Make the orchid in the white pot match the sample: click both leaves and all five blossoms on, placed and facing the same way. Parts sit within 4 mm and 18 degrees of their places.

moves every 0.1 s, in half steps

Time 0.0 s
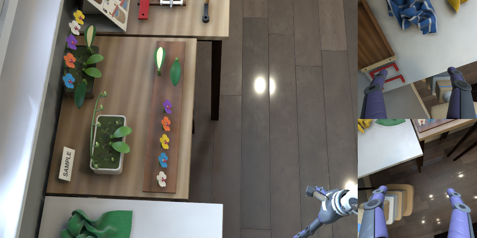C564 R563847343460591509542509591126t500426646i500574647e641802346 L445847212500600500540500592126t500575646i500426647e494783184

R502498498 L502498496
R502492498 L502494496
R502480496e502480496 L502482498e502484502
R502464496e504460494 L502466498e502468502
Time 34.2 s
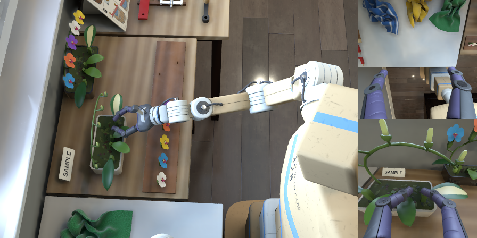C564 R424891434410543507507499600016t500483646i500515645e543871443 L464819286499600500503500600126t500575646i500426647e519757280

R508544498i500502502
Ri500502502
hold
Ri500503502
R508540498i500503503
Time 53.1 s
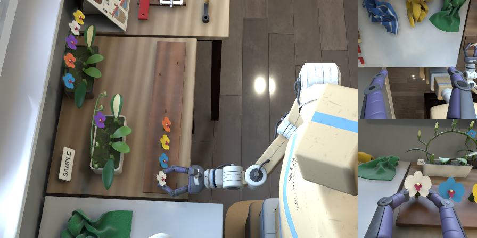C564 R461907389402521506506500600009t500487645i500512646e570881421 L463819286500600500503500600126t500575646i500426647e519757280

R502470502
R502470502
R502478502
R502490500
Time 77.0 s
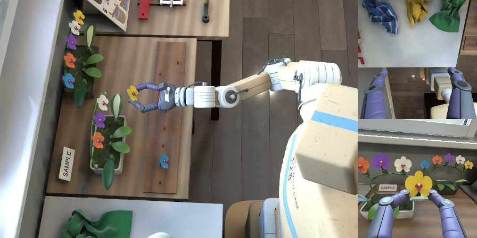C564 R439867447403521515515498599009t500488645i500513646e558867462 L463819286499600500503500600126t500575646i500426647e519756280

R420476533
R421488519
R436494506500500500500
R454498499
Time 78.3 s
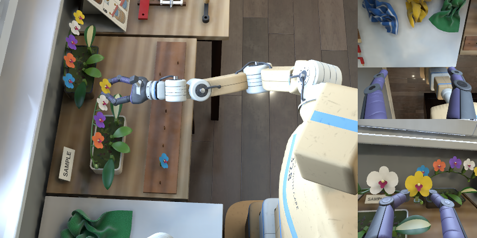C564 R419868453403521516516498599009t500488646i500513646e542864457 L463819286500600500503500600126t500575646i500426647e519756279

R502514498
R502514498
R502512498
R502510498
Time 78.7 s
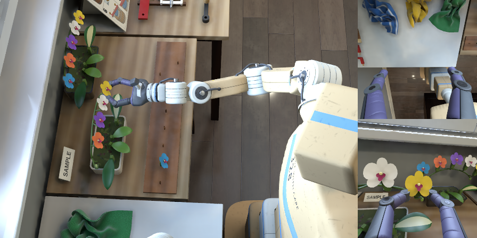C564 R419872453403520516516498599009t500488646i500513646e543865456 L463819286500600500503500600126t500575646i500426647e519756279

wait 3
Rt500506498i500491497
R502500498t500499500i500499500
Rt500498500i500502500
Rt500496500i500504500
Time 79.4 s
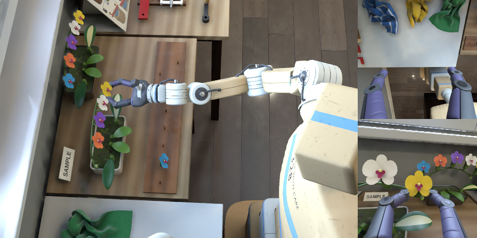C564 R419873453403520516516498599012t500486646i500515647e543865455 L463819286500600500503500600126t500575646i500426647e519756280

Rt500491500i500508500
Ri500508500
Ri500504500
Rt500499500
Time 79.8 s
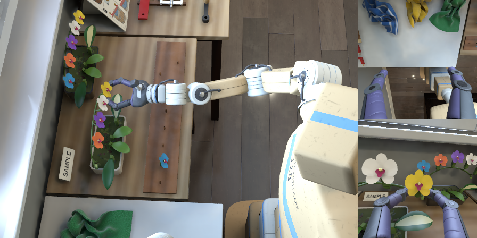C564 R419873453403521516516498599028t500478646i500522647e543865455 L463819286500600500503500600126t500575646i500426647e519756279

hold
R504496500
R514498499e505498510
R530498496
R548498495
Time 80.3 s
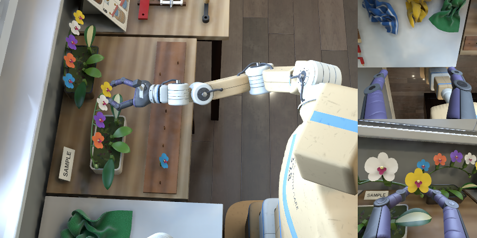C564 R422873453403521516516498599027t500478646i500522647e545865457 L463819286500600500503500600126t500575646i500426647e519757280

R563496492
R571506478500498500500
R573518456
R574528436500496500500
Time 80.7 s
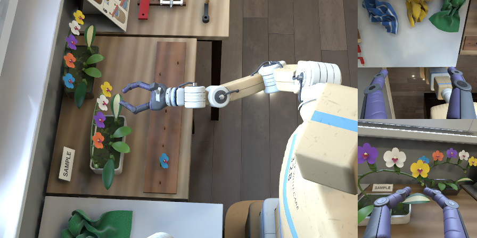C564 R436875448403521515515498599027t500478646i500522647e557869459 L463819286500600500503500600126t500575646i500426647e519757280

R574534426500496502500e550526473
R572534426500496502500
R575536424500496500500
R575536422500496500500
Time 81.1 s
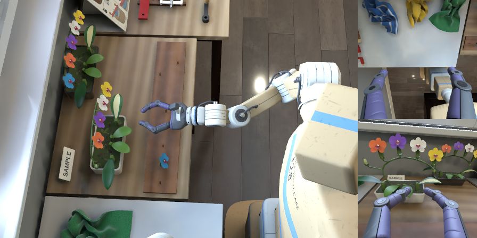C564 R451883433403521512512499599027t500478646i500522647e568874453 L463819286500600500503500600126t500575646i500426647e519756280

R575536422500496502500
R572534426500496502500
R572536426500496500500
R570536428498496500500e547510457
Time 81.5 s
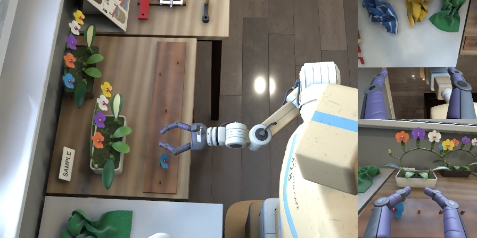C564 R466891417403521508508499600027t500478646i500522647e580878443 L463819286500600500503500600126t500575646i500426647e519757280

R566530434e540506462
R555526443500496502500e534504468
R541518458e525502475
R525510475
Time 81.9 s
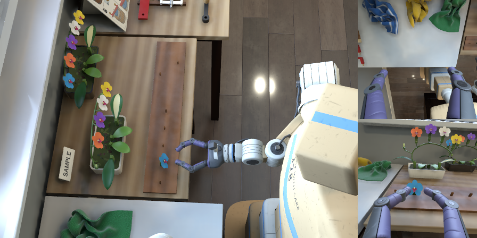C564 R477897405402520506506499600027t500478646i500522647e588879436 L463819286500600500503500600126t500575646i500426647e519757280

R513504489
hold
hold
hold
hold
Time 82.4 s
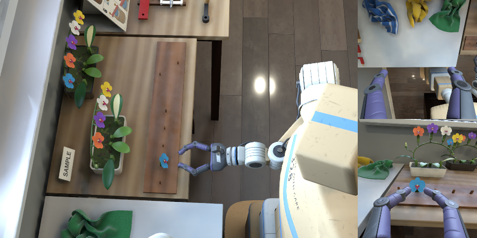C564 R479898404402520506506500600027t500478646i500522647e589879435 L463819286500600500503500600126t500575646i500426647e519757280

R492512502
R482528501
R472542502
R464548502498500498500
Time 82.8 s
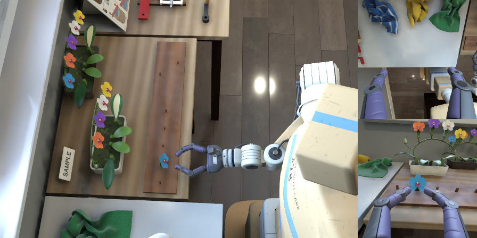C564 R475903404402520506506499600027t500478646i500522647e586880434 L463819286500600500503500600126t500575646i500426647e519757280

R456540503
R454524503
R456510503
R464502502
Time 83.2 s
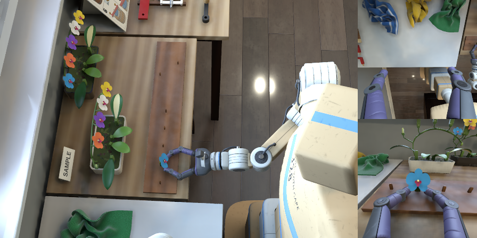C564 R465910405402520506506500600027t500478646i500522647e577881431 L463819286500600500503500600126t500575646i500426647e519757280

R482498501
R496498500
R502498500
hold
Rt500506500i500495500
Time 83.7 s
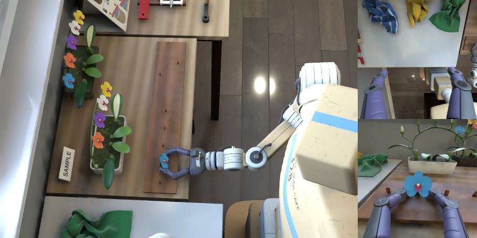C564 R463910405402521506506500600027t500478646i500521647e575881431 L463819286500600500503500600126t500575646i500426647e519757280

hold
Rt500506500i500495500
Rt500506500i500495500
Rt500506500i500495500
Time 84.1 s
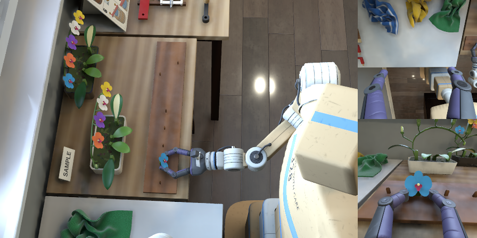C564 R463910405402521506506500600013t500486646i500516647e575881431 L463819286500600500503500600126t500575646i500426647e519757280

Rt500506500i500495500
Rt500502499i500498499
Rt500506497i500491496
Rt500510495i500485493
Rt500513494i500482492
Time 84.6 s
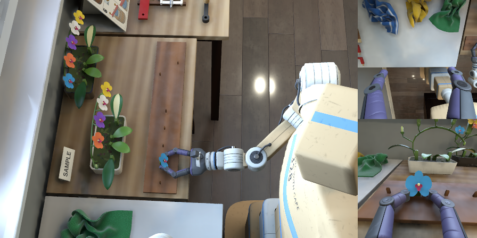C564 R463910405402521506506500600009t500488646i500514646e575881431 L463819286500600500503500600126t500575646i500426647e519757280

R502496500
R502488500
R502478500
R502472500
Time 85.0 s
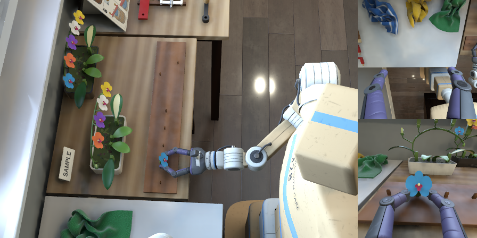C564 R463908405402521506506500600008t500489646i500513646e576881431 L463819286500600500503500600126t500575646i500426647e519757280

R502470500e495498510
R502468500
R502470500
R502480500
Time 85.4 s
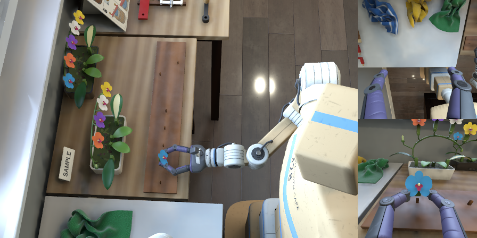C564 R463902405402521506506500600008t500488646i500513646e576881433 L463819286500600500503500600126t500575646i500426647e519757280

R502490500
hold
hold
R502482500
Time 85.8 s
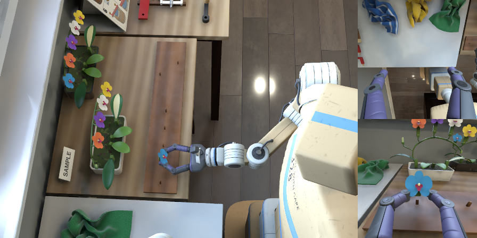C564 R463901405402521506506500600009t500488646i500513646e576881433 L463819286500600500503500600126t500575646i500426647e519757280

R500462500
R492442498
R482426491
R463420480502502500500
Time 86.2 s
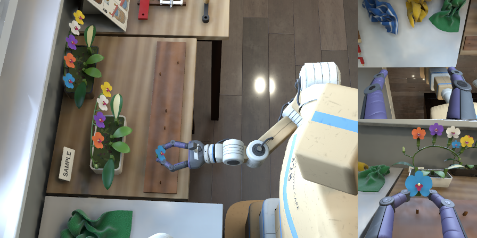C564 R461891404402521506506500600009t500488646i500513646e574881432 L463819286500600500503500600126t500575646i500426647e519757280

R444420471502506502500e429500446
R430430462502508502500
R424436459502506500500
R422442459502506500500
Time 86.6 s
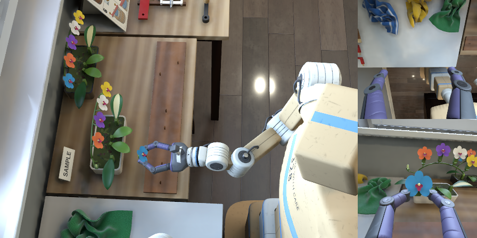C564 R447876397403521510510499599009t500488646i500513646e559880419 L463819286500600500503500600126t500575646i500426647e519757280

R422446463502506500500
R420456471e408458463
R417466479500502500500e409454485
R420482493e424458492
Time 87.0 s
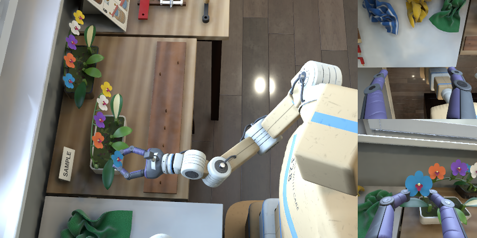C564 R429868391403520514514498599009t500488646i500513646e540872410 L463819286499600500503500600126t500575646i500426647e519756279

R426494502e440462490
R442498505e454468493
R460500506
R480500505
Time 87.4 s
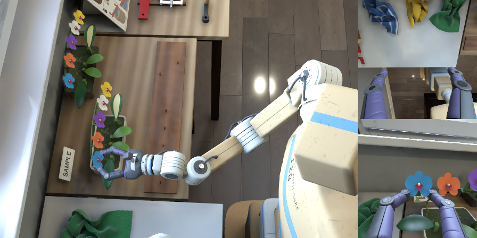C564 R416867391403520514514498599009t500488646i500513646e531865409 L463819286499600500503500600126t500575646i500426647e519756279

hold
hold
hold
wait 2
R504498504
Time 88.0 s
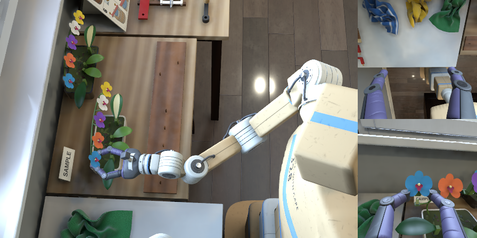C564 R415867391403520514514498599009t500488646i500513646e531865409 L463819286500600500503500600126t500575646i500426647e519756279

hold
hold
hold
R502506500
R502516500500502500500
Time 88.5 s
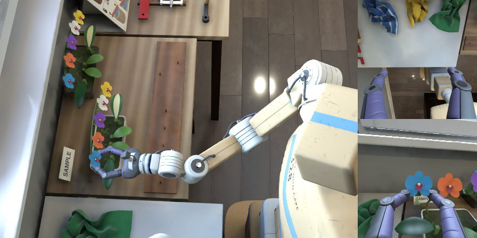C564 R415868391403520514514498599009t500488646i500513646e531865409 L463819286500600500503500600126t500575646i500426647e519756279

R502520500
R504514500
R504514502
R504514502
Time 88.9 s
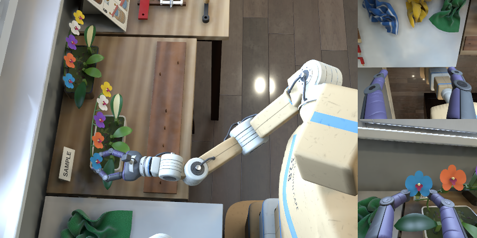C564 R415872391403520515515498599009t500488646i500513646e531865408 L463819286500600500503500600126t500575646i500426647e519756279

R502512502
R502510502
hold
hold
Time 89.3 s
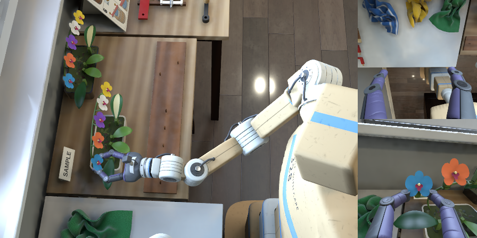C564 R415875391403520515515498599009t500488646i500513646e532866408 L463819286500600500503500600126t500575646i500426647e519756279

hold
R502500502t500506498i500491497
Rt500500501i500499500
R504500500t500498500i500502500
R508502500t500496500i500504500
R518500501t500491499i500508499
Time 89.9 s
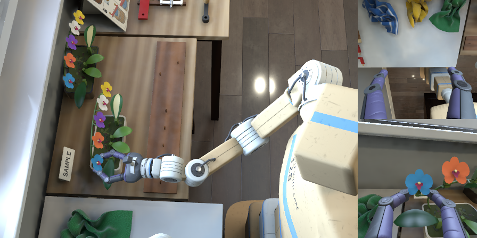C564 R416875391403520515515498599015t500485646i500517647e532866408 L463819286500600500503500600126t500575646i500426647e519756280

R532496500t500491500i500508500
R548496499t500494500i500504500e523520517
R556492497498500500500e525522521
R546470501498496498500
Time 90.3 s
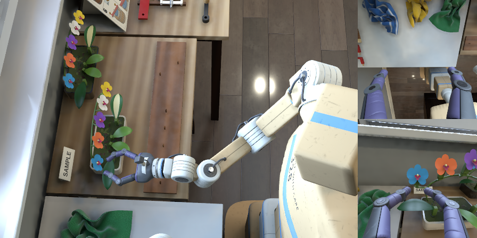C564 R425875390403521514514499599028t500478646i500522646e537870411 L463819286500600500503500600126t500575646i500426647e519756280

R530446502498494498500
R516432503498492498500
R506430502498492498500
R500440502498494498500
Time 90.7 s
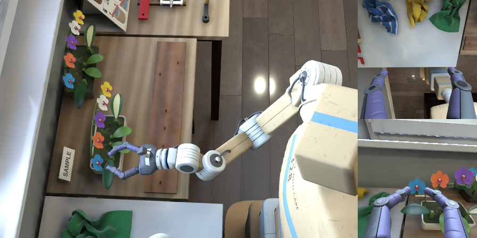C564 R428862390403523508508500600027t500478646i500522646e538871414 L463819286500600500503500600126t500575646i500426647e519757280

R500456502498496498500
R502474502
hold
hold
hold
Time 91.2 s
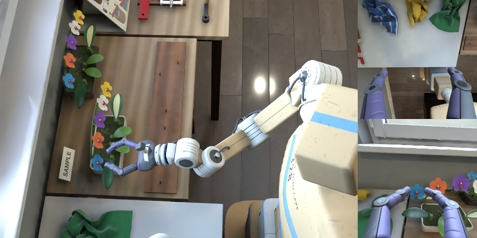C564 R427858391403524507507500600027t500478646i500522646e536870414 L463819286500600500503500600126t500575646i500426647e519757280

R486500501t500505500i500495500
R468502502
R456500503t500505500e472480502
R456502503t500505500i500495500
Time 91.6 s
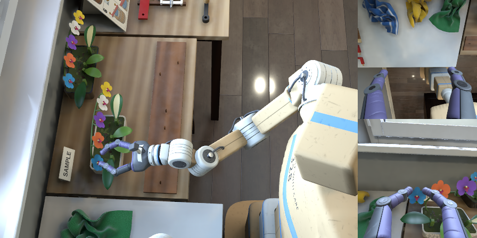C564 R421858391403524507507500600019t500482646i500518646e532867413 L463819286500600500503500600126t500575646i500426647e519757280

R462508504t500505500i500495500
R472518502500498500500t500505500
R486524503t500505500i500495500
R498528506t500505500i500495500
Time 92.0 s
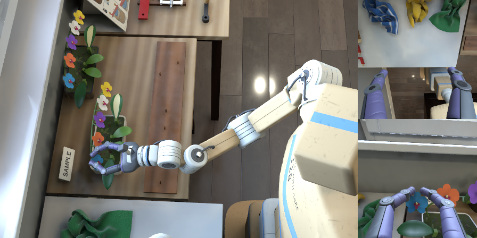C564 R415862391403524507507500600008t500488646i500513647e530865413 L463819286500600500503500600126t500575646i500426647e519756280

R506528508t500505500i500495500
R505536510t500506500i500494500
R503542512i500493499
R501546512i500492499
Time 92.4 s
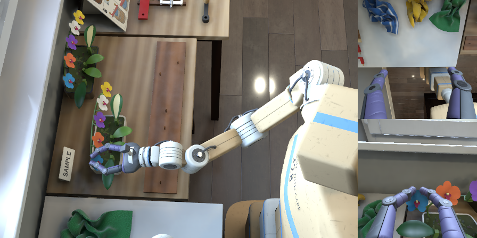C564 R415863391402520506506501600006t500490648i500512648e531866414 L464819285499600500503500600126t500575646i500426647e519757280

R501546512t500511495i500487494
Rt500523488i500470483
Rt500533479i500457469
Rt500535477i500455466
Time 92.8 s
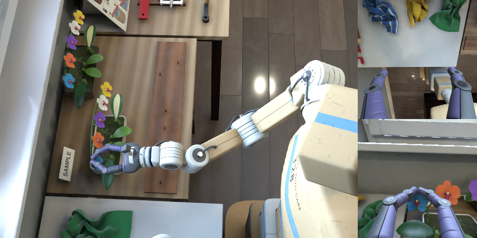C564 R415863391402519505506501600000t500493646i500507646e531866414 L464819285499600500503500600126t500575646i500426647e518757280

Rt500531479i500459469
R499538510
R500522506t500531480
R500500506
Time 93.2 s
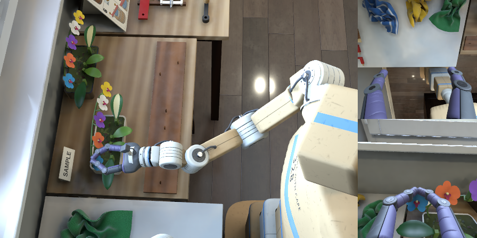C564 R415863392402521506506501600000t500495645i500505645e531866413 L464819286499600500503500600126t500575646i500426647e518757280

R501470510e484488505
R502444526
R507436552i500461470
R512454571
